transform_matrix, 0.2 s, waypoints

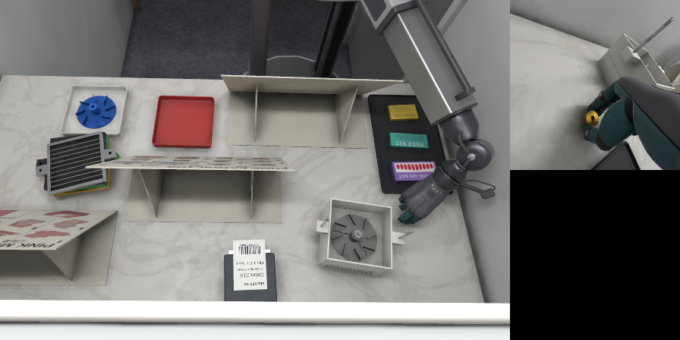R 789 183 14, 0 -1 -100, 62 -78 1, 24, tips 14 27 121, 23 66 123, 6 66 123, -8 29 64, -17 31 56. Base. Camera 1032 -267 902, -40 4 -92, 3 100 3
matrix: 0.783 0.623 0.003 0.789 0.623 -0.783 -0.008 0.183 -0.003 0.008 -1.000 0.014; gripper: 0.024; thumb: 0.014 0.027 0.121; index: 0.023 0.066 0.123; middle: 0.006 0.066 0.123; ring: -0.008 0.029 0.064; little: -0.017 0.031 0.056
base: 0.000 0.000 0.000

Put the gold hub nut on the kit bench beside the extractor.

matrix: 0.785 0.619 0.003 0.789 0.619 -0.785 -0.009 0.182 -0.003 0.009 -1.000 0.025; gripper: 0.040; thumb: 0.015 0.018 0.122; index: 0.023 0.074 0.123; middle: 0.006 0.073 0.123; ring: -0.008 0.029 0.071; little: -0.017 0.030 0.064
